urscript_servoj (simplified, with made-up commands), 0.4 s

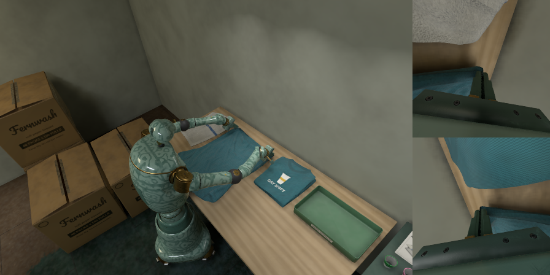R joints 78 20 -69 44 65 -44 -53, 792 -214 46, 71 14 -69, -70 1 -72, 2. L joints 80 17 -73 39 70 -42 -57, 798 205 44, 70 -14 -70, 70 -2 71, 3. Torso joints 265. Base. Camera -147 -1110 1428, 33 67 -67, 82 -55 -14
right: servoj([1.3596, 0.3485, -1.2077, 0.7726, 1.1296, -0.7720, -0.9206])
right: rq_move(251)
left: servoj([1.3990, 0.3010, -1.2775, 0.6783, 1.2204, -0.7346, -0.9981])
left: rq_move(248)
set_torso([0.265])
set_base([0.000, 0.000, 0.0000])

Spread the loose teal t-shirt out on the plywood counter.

right: servoj([1.3905, 0.3291, -1.2068, 0.8209, 1.0975, -0.8509, -0.8169])
right: rq_move(255)
left: servoj([1.4296, 0.2956, -1.2825, 0.7471, 1.1819, -0.8083, -0.8853])
left: rq_move(255)
